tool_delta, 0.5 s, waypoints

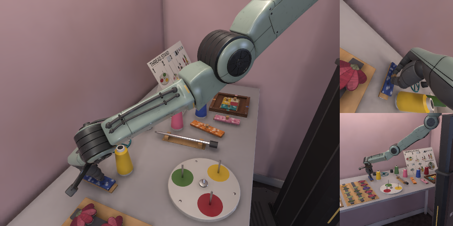R -254 508 418, 13 97 22, -85 0 53, 2, tips 19 40 149, 21 69 151, 8 53 86, -14 48 76. Base. Camera 1363, -2 55 84, 100 3 0

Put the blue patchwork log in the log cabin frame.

R494500481500502500498t501508498i501492497m500500493r500501495 B500500501
